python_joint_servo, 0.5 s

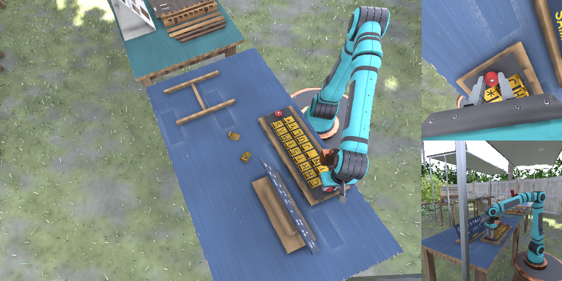R joints -37 1 105 0 74 161, 544 357 903, 1 0 -100, 83 -56 1, 28. Base. Camera 1034 403 1918, -22 -44 -87, -80 59 -10
arm.servo_j([-0.640, 0.020, 1.824, -0.006, 1.292, 2.808])
arm.gripper.move(0.028)
base.move(0.000, 0.000, 0.000)

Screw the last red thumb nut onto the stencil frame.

arm.servo_j([-0.640, 0.020, 1.825, -0.005, 1.295, 2.691])
arm.gripper.move(0.043)
